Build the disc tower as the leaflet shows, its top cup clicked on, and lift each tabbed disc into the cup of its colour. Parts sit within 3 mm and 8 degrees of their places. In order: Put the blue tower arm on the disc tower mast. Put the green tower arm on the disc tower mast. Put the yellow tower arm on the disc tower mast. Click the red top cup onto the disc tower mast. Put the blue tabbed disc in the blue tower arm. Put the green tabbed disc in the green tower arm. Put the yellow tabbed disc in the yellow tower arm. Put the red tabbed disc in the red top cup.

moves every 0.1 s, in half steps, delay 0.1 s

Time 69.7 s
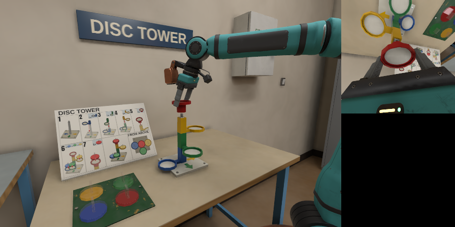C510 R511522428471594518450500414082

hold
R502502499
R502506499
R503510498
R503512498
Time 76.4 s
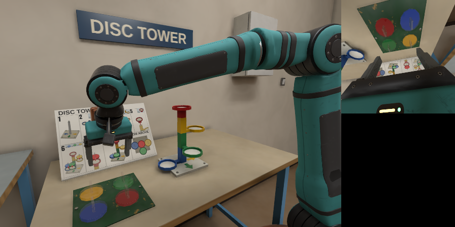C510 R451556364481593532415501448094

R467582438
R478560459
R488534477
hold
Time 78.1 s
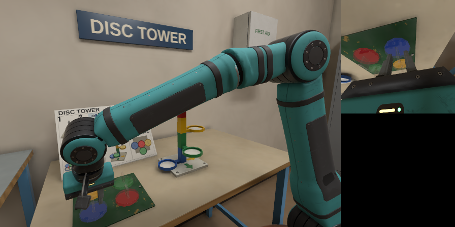C510 R442583355481593532414500449030

hold
hold
hold
R501498498500500500470
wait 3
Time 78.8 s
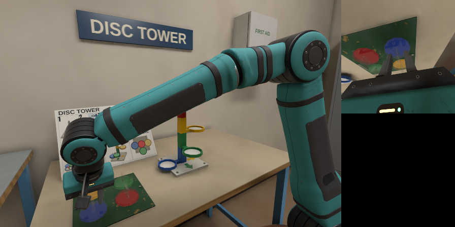C510 R442584355481593532414500449030

R504496498
hold
hold
hold
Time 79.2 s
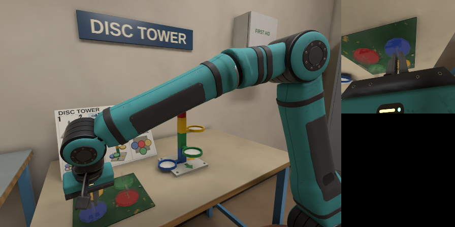C510 R442583355482593532414500449006

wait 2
R505478503
R510458511
R525434529500498500500
R545422550500494500500
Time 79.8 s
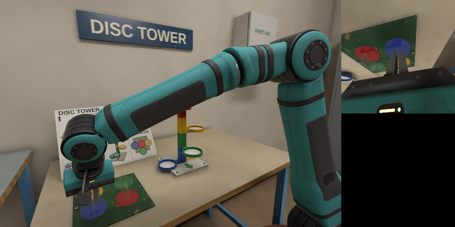C510 R442580356481593532414500449005

R572418579501492498500
R594424603501490498500
R610444622502488497500
R621470631502488497500
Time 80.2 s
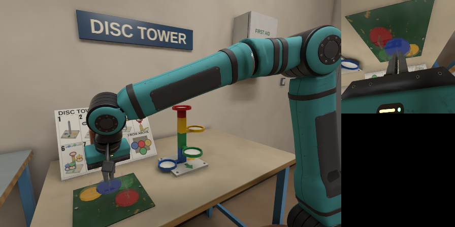C510 R453569368481593531416501446005

R625498635502488497500
R626518635502490497500
R623530634502490497500
R620534630502490497500
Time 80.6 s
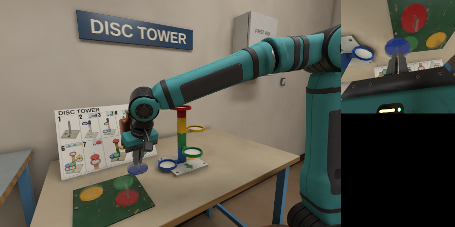C510 R471568389480593530420502440005

R609534622502490497500
R594530608504490498500
R574524587504492498500
R557518570504492498500
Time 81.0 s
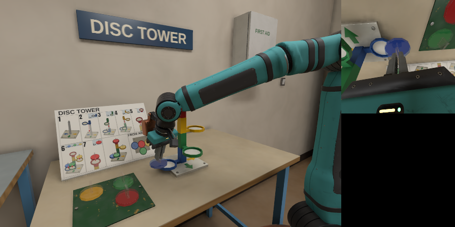C510 R488574407480593530423504436005

R541512550501494498500
R530510539
R519504524
hold
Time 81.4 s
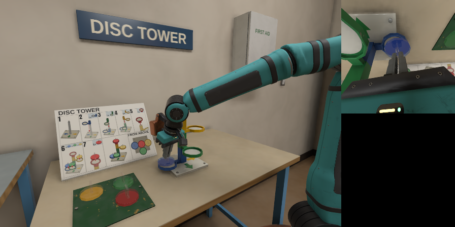C510 R494576416479593530425505434005

hold
hold
hold
R503502500
R503506500
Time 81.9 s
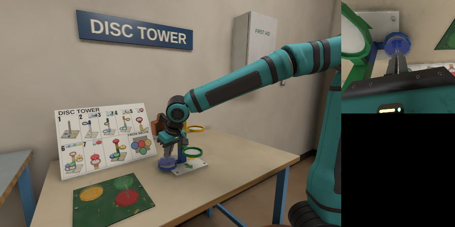C510 R495577417480593530425505434005

R503510500
R501512499
R501512499
R501510499
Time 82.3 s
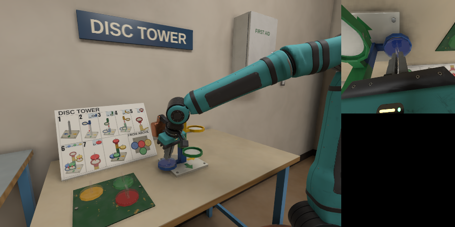C510 R495579417480593530425505434005

hold
hold
R503498497
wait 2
R501498499500498500513
